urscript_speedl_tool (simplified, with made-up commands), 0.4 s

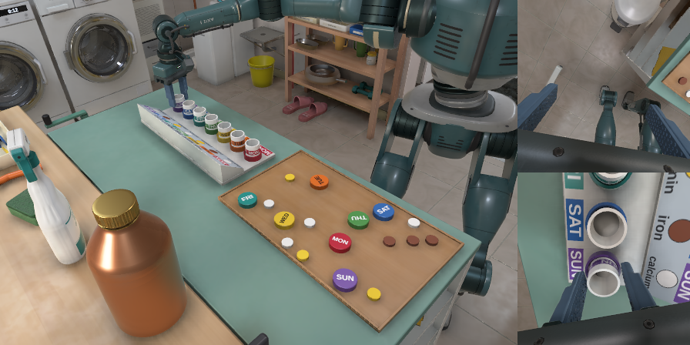R -266 550 1069, -1 100 1, -54 0 -84, 43. L 516 361 411, 0 100 0, -89 0 45, 110. Base. Camera 596, -3 62 79, 100 5 0

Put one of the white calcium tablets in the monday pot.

right: speedl(in_tool([0.007, 0.003, -0.043, 0.00, 0.00, 0.00]), a=5)
right: rq_move(155)
left: speedl(in_tool([0.000, 0.000, 0.000, 0.00, 0.00, 0.00]), a=5)
left: rq_move(0)
set_base([0.000, 0.000, 0.000])
